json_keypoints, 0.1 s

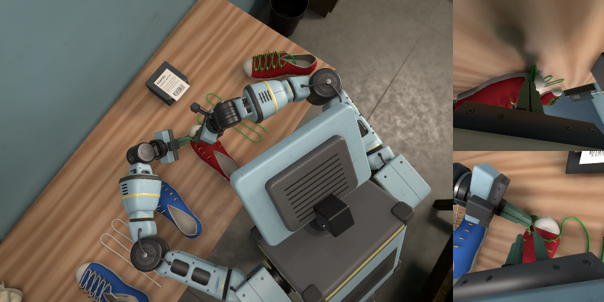R 578 84 95, 24 44 -86, 58 -78 -24, 20. L 606 125 45, -10 -72 -69, 83 -44 34, 1. Base. Camera 321 182 1175, 14 -13 -98, -64 -77 1
{"right": {"points": [549.5, 30.5, 198.7, 566.2, 99.6, 100.0, 589.4, 68.2, 90.1]}, "left": {"points": [618.1, 210.9, 127.9, 615.2, 120.0, 48.8, 597.7, 129.2, 41.7]}, "base": [0.0, 0.0, 0.000]}

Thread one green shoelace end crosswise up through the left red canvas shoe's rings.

{"right": {"points": [547.5, 27.8, 194.6, 565.9, 99.0, 97.6, 589.1, 67.6, 87.4]}, "left": {"points": [624.3, 210.0, 126.1, 611.2, 120.7, 46.4, 593.6, 129.2, 42.2]}, "base": [-0.1, -0.1, 0.000]}
